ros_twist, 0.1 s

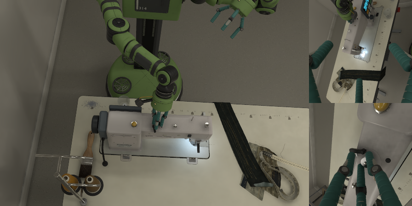R 669 44 237, 49 -9 -87, -63 -73 -29, 24. L 362 266 473, 57 -55 -62, -78 -59 -19, 102. Camera 1134 -35 1411, -43 5 -90, -3 100 7

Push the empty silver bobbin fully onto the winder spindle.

right_twist: {linear: {x: 0.000, y: 0.000, z: 0.000}, angular: {x: 0.00, y: 0.00, z: 0.00}}
right_gripper: {position: 0.035}
left_twist: {linear: {x: 0.000, y: 0.000, z: 0.000}, angular: {x: 0.00, y: 0.00, z: 0.00}}
left_gripper: {position: 0.102}
